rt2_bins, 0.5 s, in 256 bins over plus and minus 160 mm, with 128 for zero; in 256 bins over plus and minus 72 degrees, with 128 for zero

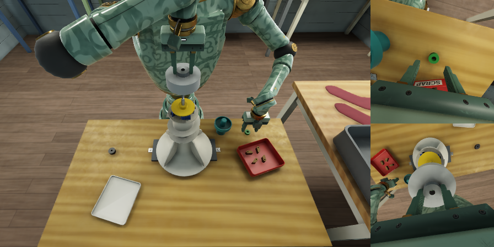R 320 -95 457, -1 -1 -100, -34 -94 1, 38. L 392 235 50, -1 1 -100, 36 93 1, 56. Base. Camera 743 -247 794, -55 20 -81, 36 93 -1

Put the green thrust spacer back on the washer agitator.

0 158 117 116 128 128 128 189 121 132 103 128 128 128 125 128 128 128
